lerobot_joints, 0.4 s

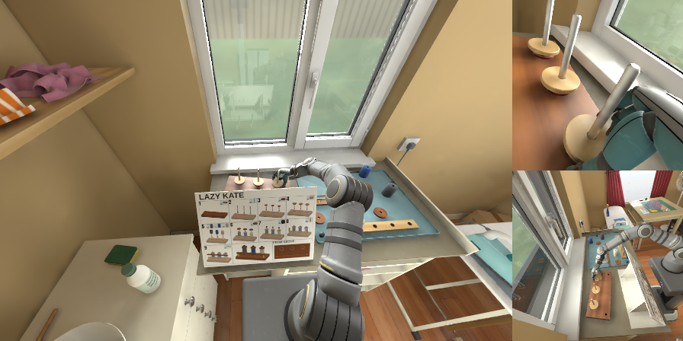R joints 28 60 23 69 33 43 -61, 611 3 49, -16 35 -92, 89 46 2, 44, tips 13 1 104, 12 77 105, 5 36 62. Torso joints 589. Base. Camera 22 153 717, 72 -5 -69, -6 -100 0
{"j1.pos": 27.7, "j2.pos": 59.8, "j3.pos": 22.6, "j4.pos": 69.3, "j5.pos": 32.9, "j6.pos": 42.7, "j7.pos": -60.9, "grip.pos": 54, "thumb_x.pos": 12.9, "thumb_y.pos": 0.7, "thumb_z.pos": 104.3, "index_x.pos": 12.3, "index_y.pos": 77.4, "index_z.pos": 105.4, "middle_x.pos": 5.1, "middle_y.pos": 36.4, "middle_z.pos": 61.8, "t1.pos": 589.0, "forward.pos": 0.0, "left.pos": 0.0, "turn_left.pos": 0.0}

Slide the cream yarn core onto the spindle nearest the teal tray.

{"j1.pos": 27.4, "j2.pos": 53.5, "j3.pos": 22.2, "j4.pos": 70.2, "j5.pos": 32.3, "j6.pos": 46.6, "j7.pos": -56.5, "grip.pos": 54, "thumb_x.pos": 12.8, "thumb_y.pos": 0.9, "thumb_z.pos": 104.3, "index_x.pos": 12.3, "index_y.pos": 77.7, "index_z.pos": 105.4, "middle_x.pos": 5.2, "middle_y.pos": 36.9, "middle_z.pos": 61.3, "t1.pos": 589.1, "forward.pos": 0.0, "left.pos": 0.1, "turn_left.pos": 0.0}
